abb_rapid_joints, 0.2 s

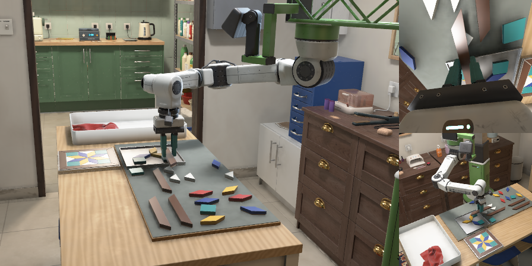R joints -4 80 -88 94 -99 93 -51, 623 384 65, -1 -1 -100, 53 85 -1, 23. Torso joints 387. Base. Camera -450 1380 565, 66 -70 -28, -72 -69 2
MoveAbsJ [-3.9,80.2,-88.1,93.6,-99.2,92.8,-50.6], vmax, fine, tool0;
g_MoveTo 23.1;
Set_torso [387.4];
Set_base [0.0,0.0,0.0];

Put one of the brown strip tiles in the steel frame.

MoveAbsJ [-5.2,80.4,-86.7,84.3,-99.7,92.0,-59.2], vmax, fine, tool0;
g_MoveTo 18.8;
